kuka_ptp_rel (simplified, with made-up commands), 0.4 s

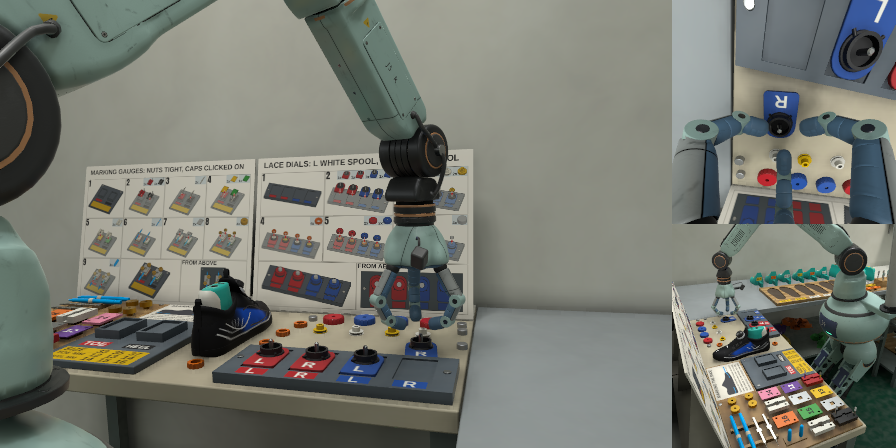R joints 23 40 92 5 40 -99, 481 -214 39, 0 0 -100, 30 95 0, 38, tips 0 -27 133, 24 13 133, -23 13 133. Torso joints 261. Base. Camera -264 -337 265, 95 31 -10, 30 -95 -4

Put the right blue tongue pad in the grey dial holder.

PTP_REL {A1 0.01, A2 1.68, A3 -2.06, A4 -0.13, A5 0.77, A6 3.29}
GRIP(38.1)
